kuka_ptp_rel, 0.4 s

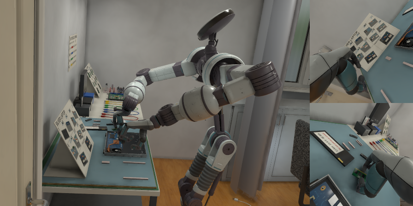R joints 76 41 -94 113 42 -110 144, 566 -194 12, 0 -1 -100, 33 -94 1, 11, tips 24 35 134, 26 79 135, 9 54 80. L joints 5 101 -24 128 3 -29 76, 560 456 167, 37 17 -91, -90 33 -30, 16, tips 24 -32 133, 26 -84 135, 9 -54 93. Torso joints 544. Base. Camera 702 1825 751, -18 -95 -25, -98 15 11

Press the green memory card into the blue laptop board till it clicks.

R: PTP_REL {A1 1.02, A2 0.51, A3 0.80, A4 1.62, A5 0.91, A6 -1.23, A7 -0.80}
R: GRIP(0.0)
R: SET_middle({middle_x 0.0, middle_y 2.1, middle_z -1.4})
L: PTP_REL {A1 -0.14, A2 -0.08, A3 0.10, A4 -0.06, A5 0.06, A6 0.01, A7 -0.11}
L: GRIP(17.1)
